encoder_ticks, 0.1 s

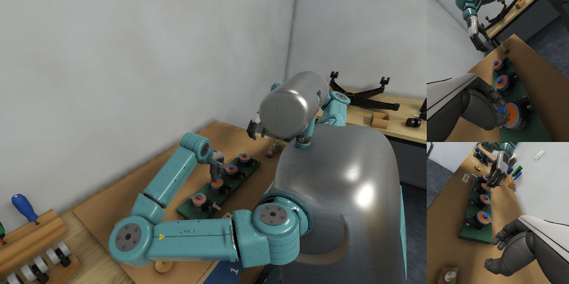R joints 76 88 -33 134 111 -70 -11, 435 -270 120, 0 0 -100, 54 84 0, 30, tips 15 24 125, 21 69 125, 4 69 125. L joints 102 39 -63 128 90 -74 10, 447 49 102, 0 0 -100, -21 98 0, 12, tips 16 -32 124, 21 -59 126, 4 -58 125. Torso joints 73. Base. Camera 79 534 630, 52 -67 -53, -81 -59 -4
2917,3053,1676,3570,3312,1257,1924,30,15,24,125,21,69,125,4,69,125,3207,2495,1332,3508,3070,1200,2165,12,16,-32,124,21,-59,126,4,-58,125,73,0,0,2048

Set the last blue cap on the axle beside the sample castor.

2917,3053,1676,3570,3312,1257,1924,31,15,24,124,21,70,125,4,69,125,3200,2499,1329,3515,3063,1204,2165,0,16,-38,123,21,-54,125,4,-56,125,73,0,0,2048
